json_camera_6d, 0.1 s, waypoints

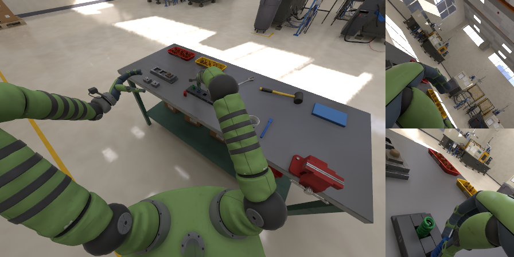R 50 -327 1022, 1 38 92, -6 -92 38, 23, tips 15 24 147, 23 61 144, 6 62 144. L -252 -230 626, 94 -28 18, 33 82 -47, 118, tips 15 27 141, 23 -110 144, 6 -110 144. Camera 702, 0 -59 -81
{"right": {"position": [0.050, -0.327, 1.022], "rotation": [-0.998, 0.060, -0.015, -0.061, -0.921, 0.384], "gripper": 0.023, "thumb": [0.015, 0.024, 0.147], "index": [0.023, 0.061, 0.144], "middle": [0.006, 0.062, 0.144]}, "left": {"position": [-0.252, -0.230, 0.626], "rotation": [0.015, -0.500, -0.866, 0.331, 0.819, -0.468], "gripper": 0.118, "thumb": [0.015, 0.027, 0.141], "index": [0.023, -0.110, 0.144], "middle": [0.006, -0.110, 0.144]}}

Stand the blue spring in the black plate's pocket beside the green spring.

{"right": {"position": [0.050, -0.330, 1.024], "rotation": [-0.998, 0.060, -0.015, -0.061, -0.921, 0.384], "gripper": 0.009, "thumb": [0.016, 0.037, 0.147], "index": [0.021, 0.052, 0.140], "middle": [0.006, 0.056, 0.141]}, "left": {"position": [-0.252, -0.230, 0.627], "rotation": [0.016, -0.500, -0.866, 0.331, 0.820, -0.467], "gripper": 0.118, "thumb": [0.015, 0.027, 0.141], "index": [0.023, -0.110, 0.144], "middle": [0.006, -0.110, 0.144]}}
